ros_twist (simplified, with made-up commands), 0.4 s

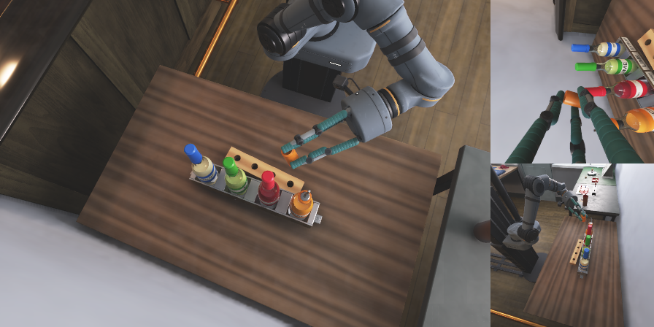R 556 94 321, 69 -69 -23, -60 -38 -70, 33. Camera 784 140 984, -25 -19 -95, -38 92 -8

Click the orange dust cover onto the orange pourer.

twist: {linear: {x: 0.111, y: 0.129, z: 0.008}, angular: {x: -0.70, y: 0.07, z: 0.11}}
gripper: {position: 0.022}
